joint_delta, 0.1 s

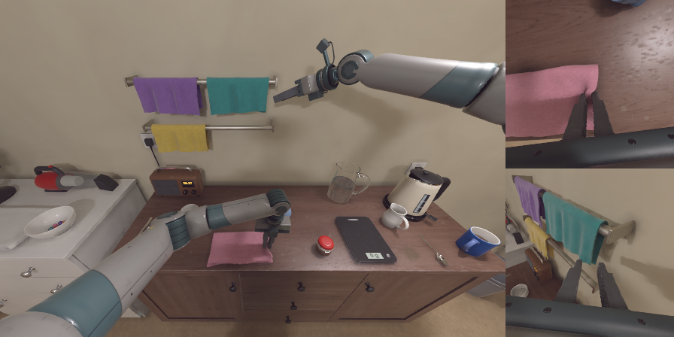R joints 116 39 -102 87 104 -31 6, 819 -106 653, 66 62 -43, 68 -73 0, 30. L joints 60 5 -78 88 58 -102 79, 543 -62 127, 0 8 -100, 0 -100 -8, 11. Torso joints 752. Base. Head 0 35. Camera 144 -2 802, 82 0 -58, 0 -100 0

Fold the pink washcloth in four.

R501500500501499500501500 L502521516529515495500497 B500500500 E499500
